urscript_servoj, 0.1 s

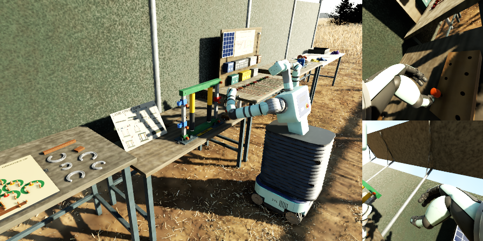R joints 38 61 64 124 137 -87 36, 375 -331 466, 56 69 -46, 39 27 88, 33, tips 13 16 104, 20 62 105, 5 62 105. L joints 77 34 -36 91 76 -97 56, 646 46 111, 0 0 -100, -88 48 0, 33, tips 13 -17 104, 20 -62 105, 6 -62 105. Torso joints 101. Base. Camera -469 1794 883, 64 -65 -41, -71 -70 -2
servoj([0.6664, 1.0706, 1.1240, 2.1708, 2.3977, -1.5205, 0.6352]) # right
rq_move(151) # right
set_thumb([0.013, 0.016, 0.104]) # right
set_index([0.020, 0.062, 0.105]) # right
set_middle([0.005, 0.062, 0.105]) # right
servoj([1.3486, 0.5944, -0.6365, 1.5943, 1.3204, -1.6986, 0.9771]) # left
rq_move(152) # left
set_thumb([0.013, -0.017, 0.104]) # left
set_index([0.020, -0.062, 0.105]) # left
set_middle([0.006, -0.062, 0.105]) # left
set_torso([0.101])
set_base([0.000, 0.000, 0.0000])

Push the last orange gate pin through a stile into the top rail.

rq_move(150) # right
set_index([0.020, 0.061, 0.105]) # right
set_middle([0.005, 0.061, 0.105]) # right
servoj([1.3079, 0.5849, -0.6452, 1.5905, 1.2654, -1.6425, 0.9481]) # left
rq_move(151) # left
set_thumb([0.013, -0.017, 0.105]) # left
set_index([0.020, -0.061, 0.105]) # left
set_base([0.000, 0.000, 0.0001])
